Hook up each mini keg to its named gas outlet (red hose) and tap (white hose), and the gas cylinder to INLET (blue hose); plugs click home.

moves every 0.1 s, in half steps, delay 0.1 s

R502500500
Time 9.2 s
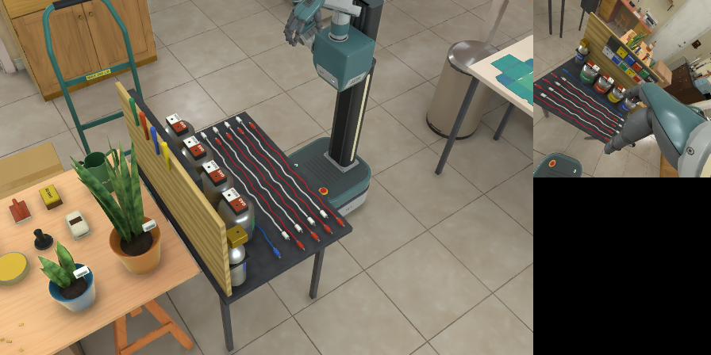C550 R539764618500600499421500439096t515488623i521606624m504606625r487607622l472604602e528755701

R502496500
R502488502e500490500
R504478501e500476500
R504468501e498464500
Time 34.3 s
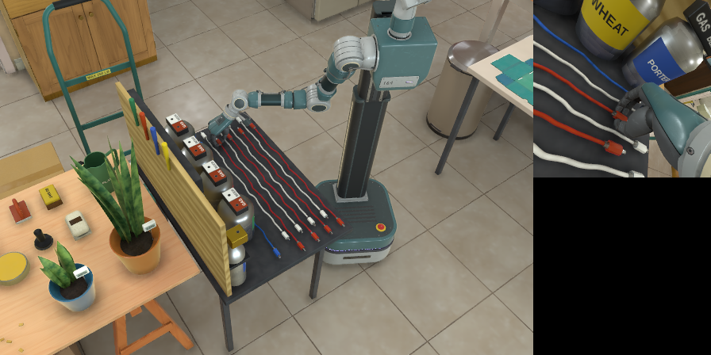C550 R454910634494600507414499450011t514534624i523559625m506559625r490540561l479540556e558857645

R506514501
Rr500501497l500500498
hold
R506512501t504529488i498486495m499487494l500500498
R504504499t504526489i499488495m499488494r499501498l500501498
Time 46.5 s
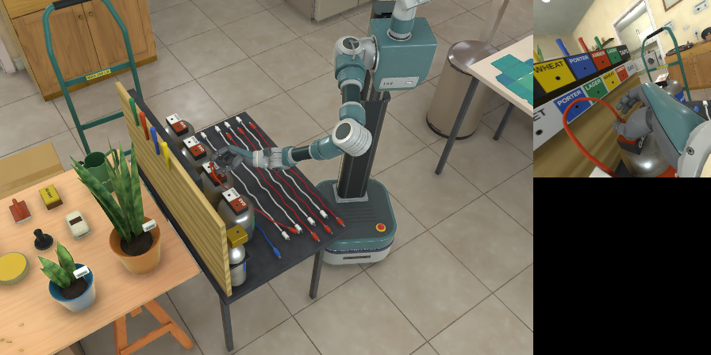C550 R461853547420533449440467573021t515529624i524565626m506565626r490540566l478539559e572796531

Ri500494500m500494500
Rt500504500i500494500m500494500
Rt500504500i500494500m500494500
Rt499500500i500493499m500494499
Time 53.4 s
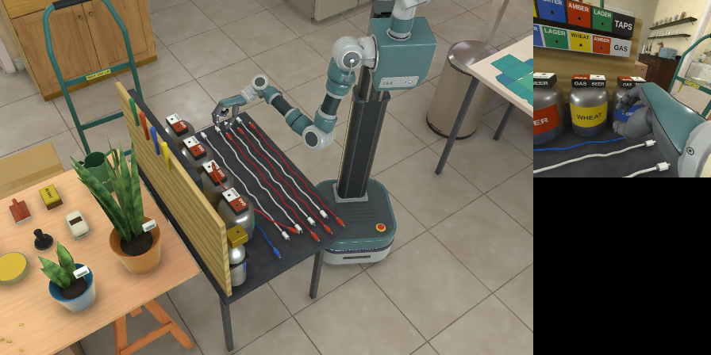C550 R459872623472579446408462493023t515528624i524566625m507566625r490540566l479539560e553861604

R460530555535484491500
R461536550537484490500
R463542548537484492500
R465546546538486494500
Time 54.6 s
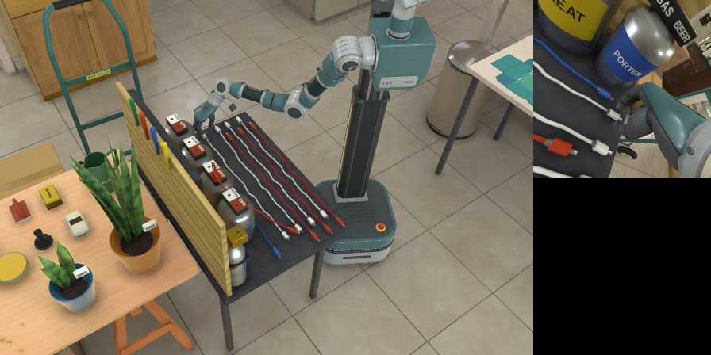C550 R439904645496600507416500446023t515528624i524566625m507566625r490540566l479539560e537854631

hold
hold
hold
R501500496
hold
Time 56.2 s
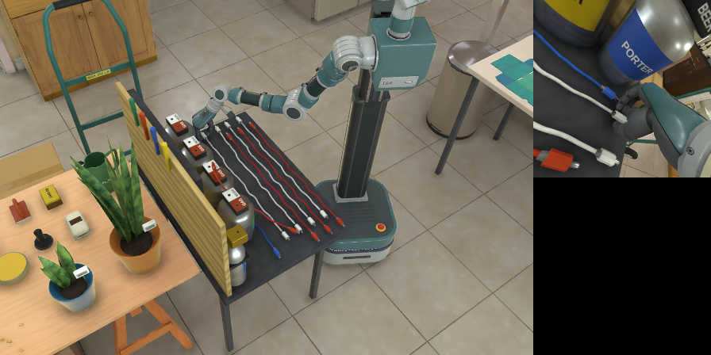C550 R437910644495600508415500448022t515528624i524565625m507566625r490540566l479539560e536854630

Rt501507498i499498500m499497499r500500498l500500498
Rt501512497i499496499m499495498r500500497
R504508501t502520493i499490497m499491496l501500497
R505510503t503527488i498485495m500486494r500500497
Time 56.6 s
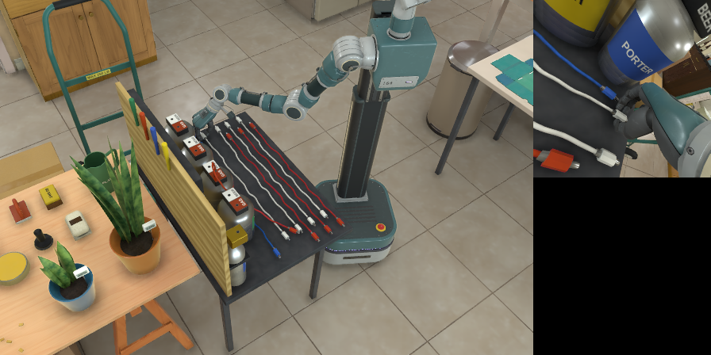C550 R437910644494600508415499448013t516535623i523564624m506563624r490540564l479539558e536853630

Rt503525489r500500497l501500497
R507510503r500500497
Rr500500497l500500498
Rm499487495r500500497l500500498
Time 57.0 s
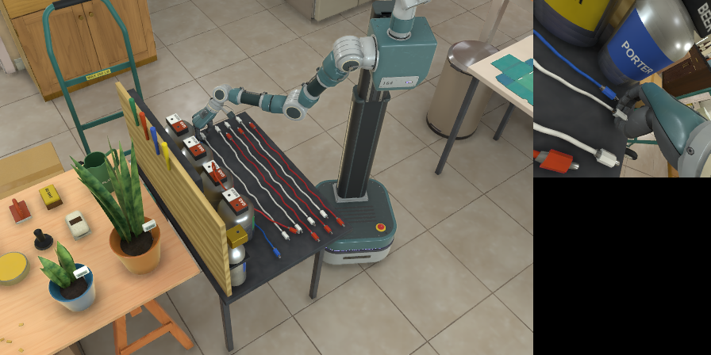C550 R437910644494600508415499447011t516537622i523563624m507562624r490540560l479539555e535853630

Rl500501498
hold
Rr499501499l500501499
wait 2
R505502503t502521491i499488496m499488495r500501499l500501499
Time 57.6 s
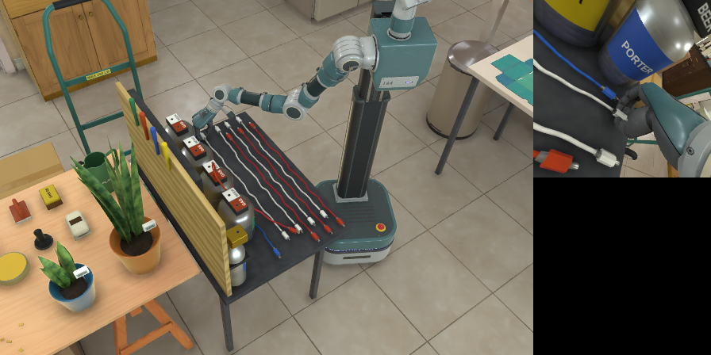C550 R437910644494600508415499447011t516537622i523563624m507562624r490541557l479540552e535853630

R503494504t501519492i499489497m499489496
R502484502t501517493i499490497m499490496r500501499
R502476500r500501499l500501499
R502480500t501516494i498491497m499491496
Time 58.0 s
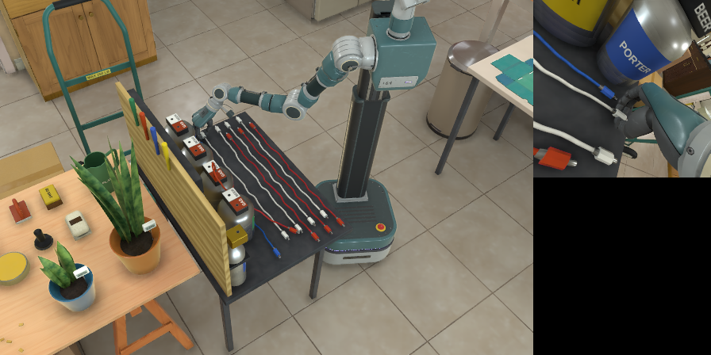C550 R437908644495600508415500448011t516536622i524563624m507562624r490542556l478541551e536854630

Rt501515494r500501499
Ri499492498
R502498498t501515495m500492497
R504492497498502500500
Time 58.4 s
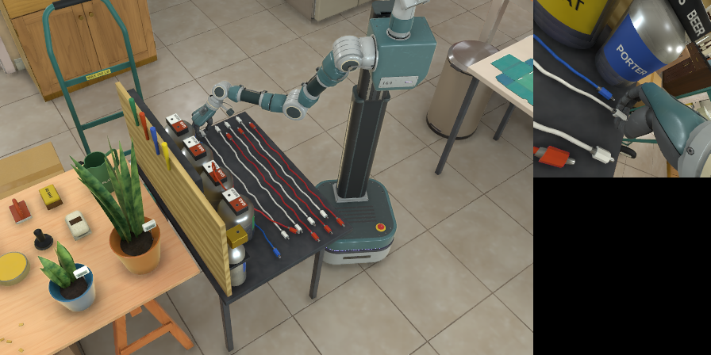C550 R437907644495600508415500448011t516536623i524563625m506562624r490543555l478542551e536853630

R506462499486510504500t501514495e502502490
R512428500475518508500t501517494i499491497m499490496e507508483
R518408499469522509500
R524406496469524509500m499491497
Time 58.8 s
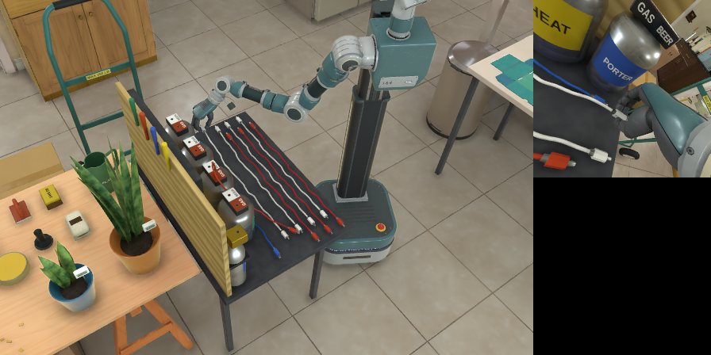C550 R438897644492600497411491456011t516536623i524562625m506562624r490543555l478542551e537855628

R525406494469524509500
R527410492469524507500e509508468
R529414490469524507500e506506461
R530420483469524509500e505506455
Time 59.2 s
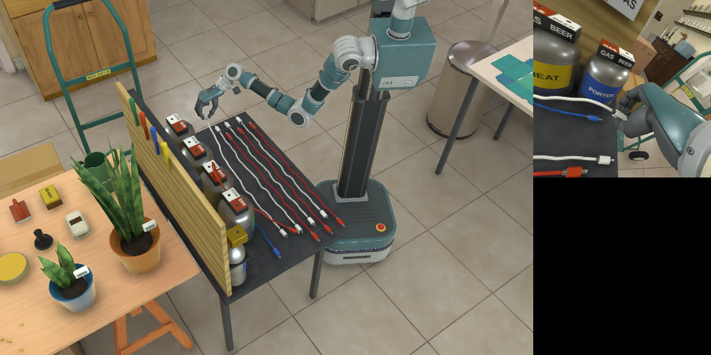C550 R444876642482595475405476479011t516536623i524562625m506562625r490543555l478542551e542858621

R533432475469524509500e510506448
R534440469469524507500e511506440
R534450460469524507500
R535460452469522507500
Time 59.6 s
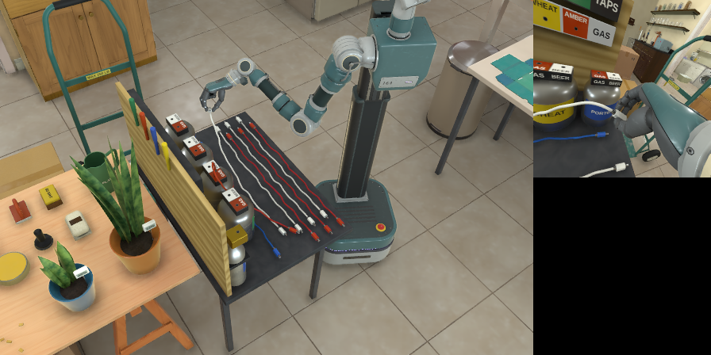C550 R450863635471586459405469502011t516536623i524562625m506562625r490543555l478542551e545859608

R538470444467522507500
R541476439467522507500
R542484433467522507500e542482392
R542488429467522507500e546474388
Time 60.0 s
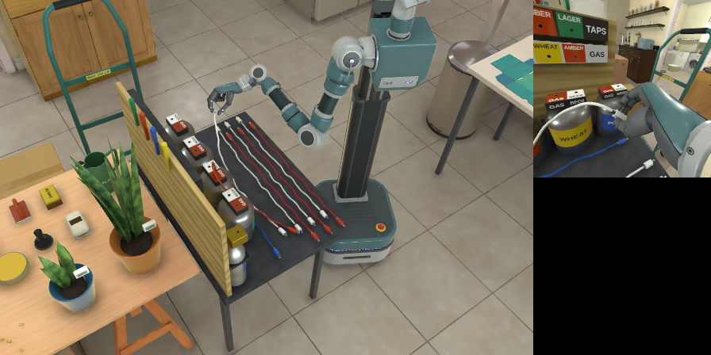C550 R458857622458573445409467525011t515536623i524562625m506562625r490543555l478542551e553858588

R542492429467522507500e552466389
R542492431467522507500e557458394
R542492431467522509500e559448398
R542492431467522509500e562440404
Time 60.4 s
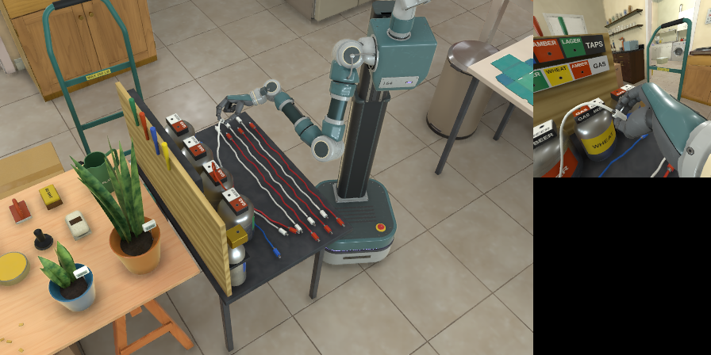C550 R466855607445556438417471547011t516536623i524562625m506562625r490543555l478542551e565849566

R540492433467522509500e564434413
R539494435467520509500e563428422
R536496434467520509500e554418427
R532494434465522509500e535402424
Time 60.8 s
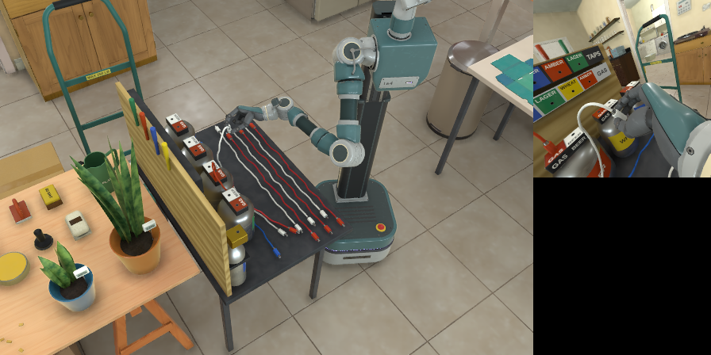C550 R473853594434540436426478563011t516536623i524562625m506562625r490543555l478542551e576838552

R526494433465522507500e513388425
R518496431467520507500e494384436
R507498428469522509500e489390451
R499500429469522509500e497416468
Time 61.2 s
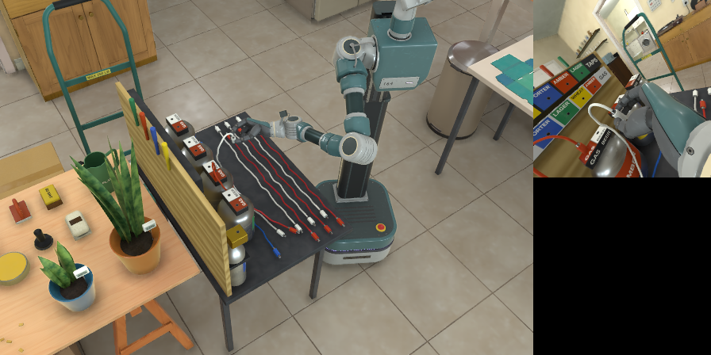C550 R477852578421518442440492579011t516536623i524562625m506562625r490543555l478542551e580810535

R497500454481512505500e502458486
R500500484492504501500e499488496
Re498500500
hold
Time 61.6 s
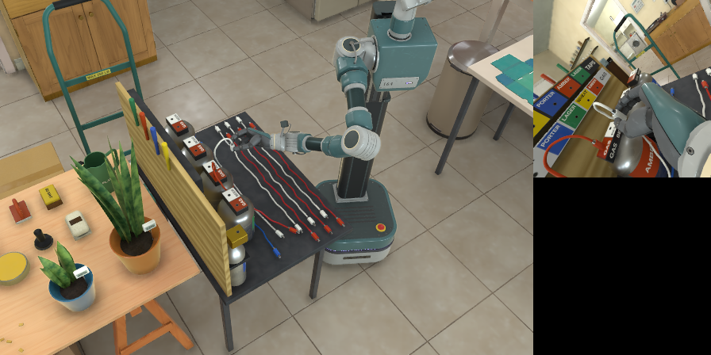C550 R476852571417512445445499583011t516535623i524562625m506562625r490543555l478542551e580804533

hold
R471500482499498504500
R442502462e460502500
R426504455497500505500e449500500
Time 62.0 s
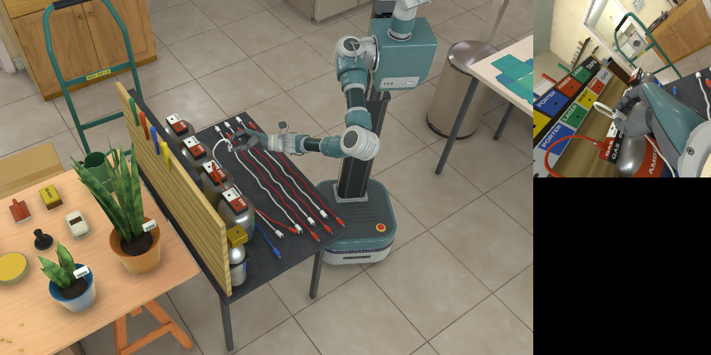C550 R470852568417510445444498583011t516535623i524562625m506562625r490543555l478542551e577805533

R431504458497500505500e454500501
R442506464499500504500
R455506470
R471512480
